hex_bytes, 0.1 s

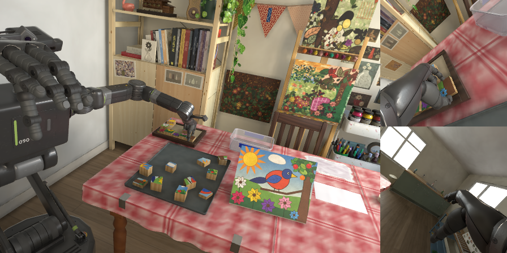R -160 151 320, 56 77 -31, 70 -63 -32, 96, tips 15 -12 123, 21 106 124, 4 106 125, -13 107 122, -28 104 102. L 83 662 1332, 0 100 1, -33 1 -94, 28, tips 15 -17 124, 16 -76 126, 7 -45 63, -10 -43 56, -22 -42 50. Base. Camera 702, 5 41 91, 99 -12 0

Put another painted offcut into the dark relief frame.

800800800800800800000800800800800800800800800800800800800800800800800800800800800800DA47EB8CF8287F073482E800800800800800800800800800800800800
